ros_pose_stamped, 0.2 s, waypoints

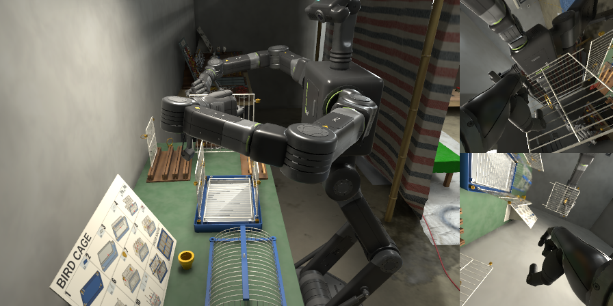R 516 -300 344, 84 40 -36, -43 90 0, 27, tips 16 18 107, 16 76 108, 6 43 74, -10 40 66, -22 39 59. L 362 160 451, 3 -98 -18, 100 3 1, 23, tips 16 -20 107, 17 -72 108, 6 -45 63, -10 -43 56, -22 -41 51. Base. Camera 342 1061 752, 0 -90 -44, -100 1 -2
right_pose: {position: {x: 0.5164, y: -0.3002, z: 0.3442}, orientation: {x: -0.181, y: 0.804, z: 0.124, w: 0.553}}
right_gripper: {position: 0.0271}
right_thumb: {thumb_x: 0.0158, thumb_y: 0.0176, thumb_z: 0.1069}
right_index: {index_x: 0.0164, index_y: 0.0762, index_z: 0.1080}
right_middle: {middle_x: 0.0062, middle_y: 0.0433, middle_z: 0.0741}
right_ring: {ring_x: -0.0097, ring_y: 0.0404, ring_z: 0.0657}
right_little: {little_x: -0.0215, little_y: 0.0395, little_z: 0.0594}
left_pose: {position: {x: 0.3625, y: 0.1604, z: 0.4509}, orientation: {x: 0.538, y: 0.549, z: -0.444, w: 0.460}}
left_gripper: {position: 0.0229}
left_thumb: {thumb_x: 0.0162, thumb_y: -0.0205, thumb_z: 0.1069}
left_index: {index_x: 0.0167, index_y: -0.0718, index_z: 0.1082}
left_middle: {middle_x: 0.0061, middle_y: -0.0448, middle_z: 0.0625}
left_ring: {ring_x: -0.0100, ring_y: -0.0432, ring_z: 0.0558}
left_little: {little_x: -0.0218, little_y: -0.0415, little_z: 0.0513}
base: {forward: 0.0000, left: 0.0000, turn_left: 0.000}

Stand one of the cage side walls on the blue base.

right_pose: {position: {x: 0.5164, y: -0.3002, z: 0.3444}, orientation: {x: -0.181, y: 0.804, z: 0.124, w: 0.552}}
right_gripper: {position: 0.0273}
right_thumb: {thumb_x: 0.0158, thumb_y: 0.0177, thumb_z: 0.1070}
right_index: {index_x: 0.0165, index_y: 0.0755, index_z: 0.1081}
right_middle: {middle_x: 0.0062, middle_y: 0.0436, middle_z: 0.0738}
right_ring: {ring_x: -0.0097, ring_y: 0.0404, ring_z: 0.0655}
right_little: {little_x: -0.0214, little_y: 0.0395, little_z: 0.0594}
left_pose: {position: {x: 0.3543, y: 0.1685, z: 0.3987}, orientation: {x: 0.549, y: 0.535, z: -0.453, w: 0.455}}
left_gripper: {position: 0.0077}
left_thumb: {thumb_x: 0.0163, thumb_y: -0.0275, thumb_z: 0.1041}
left_index: {index_x: 0.0178, index_y: -0.0640, index_z: 0.1057}
left_middle: {middle_x: 0.0061, middle_y: -0.0448, middle_z: 0.0624}
left_ring: {ring_x: -0.0101, ring_y: -0.0435, ring_z: 0.0555}
left_little: {little_x: -0.0214, little_y: -0.0415, little_z: 0.0514}
base: {forward: 0.0000, left: 0.0001, turn_left: 0.000}
